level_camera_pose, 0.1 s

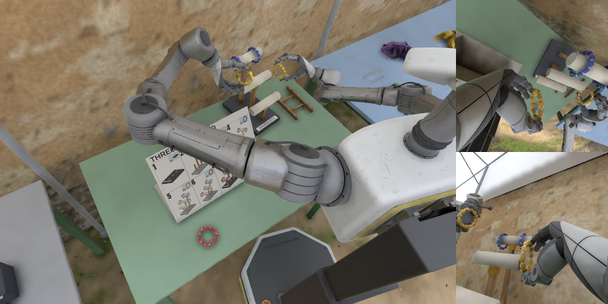R 269 819 994, -93 36 -4, -34 -83 44, 63, tips 12 11 134, 25 95 135, 6 85 135, -11 85 132. L 84 702 811, 94 28 18, 26 -96 14, 63, tips 12 -12 134, 25 -95 135, 6 -87 135, -11 -85 131. Base. Camera 1038, 3 83 56, 100 -4 0
R567705498407536496466417544063t500500500i500500500m500500500r500500500 L521675453594528518526404514063t500500500i500500500m500500500r500500500 B500500500

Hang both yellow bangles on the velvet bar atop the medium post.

R563708502407537498467419549047t503510500i499490500 L518683458595530512530405501048t501489499i499513500
